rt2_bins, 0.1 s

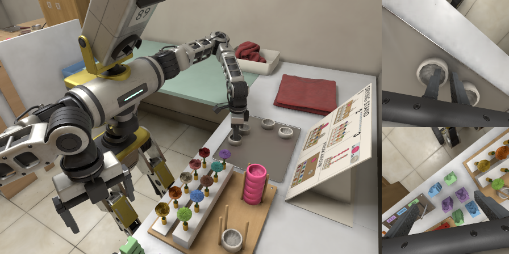R 309 -290 1048, 0 0 -100, 30 95 0, 110. L 301 332 829, 0 0 -100, -48 88 0, 20. Base. Camera 655 -426 1489, -49 63 -60, 81 59 -4

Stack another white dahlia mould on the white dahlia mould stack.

0 128 128 128 128 128 128 0 128 128 128 128 128 128 240 128 128 128
